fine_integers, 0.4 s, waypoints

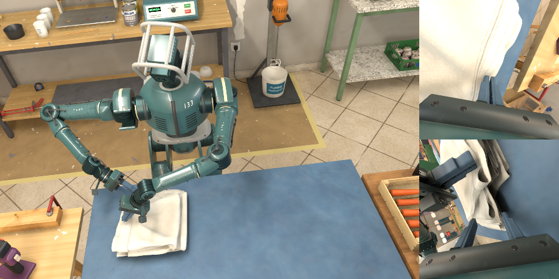R 317 -223 62, 38 73 -57, -25 -52 -82, 55. L 433 -248 57, 1 -57 -82, 1 -82 57, 2. Base. Camera 1245 93 1289, -70 3 -72, 10 99 -6
31711,-22327,6169,-21364,5044,-2826,5480,43302,-24782,5729,25293,170,46,235,0,0,0

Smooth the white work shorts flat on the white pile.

31616,-22274,6839,-21400,5103,-2730,5480,43300,-24784,5534,25315,174,40,632,-5,17,0
